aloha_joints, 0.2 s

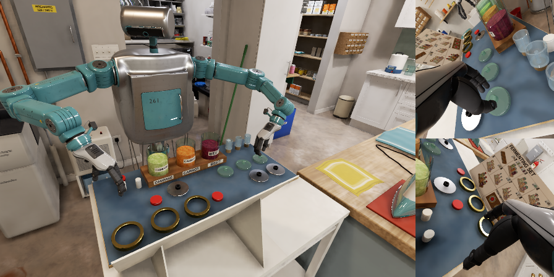R joints 70 70 -66 104 83 -55 -3, 503 -319 1025, 0 0 -100, 83 56 1, 96, tips 15 -12 123, 21 101 126, 4 106 125. L joints 80 59 -86 76 120 -63 -70, 508 323 964, 0 0 -100, -25 97 0, 31, tips 15 -24 124, 21 -70 125, 4 -70 125. Torso joints 357. Base. Camera 1086 -331 1480, -74 46 -49, 51 86 4
[1.402, 1.023, -1.504, 1.323, 2.094, -1.100, -1.222, 0.32, 0.015, -0.024, 0.124, 0.021, -0.070, 0.125, 0.004, -0.070, 0.125, 1.218, 1.221, -1.148, 1.816, 1.455, -0.960, -0.044, 1.00, 0.015, -0.012, 0.123, 0.021, 0.101, 0.126, 0.004, 0.106, 0.125, 0.357, 0.000, 0.000, 0.000]

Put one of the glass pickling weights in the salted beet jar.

[1.382, 1.015, -1.503, 1.307, 2.096, -1.089, -1.239, 0.32, 0.016, -0.024, 0.124, 0.021, -0.070, 0.125, 0.004, -0.070, 0.125, 1.219, 1.221, -1.148, 1.817, 1.453, -0.960, -0.042, 1.00, 0.015, -0.013, 0.123, 0.021, 0.105, 0.124, 0.004, 0.106, 0.125, 0.357, 0.000, 0.000, 0.000]
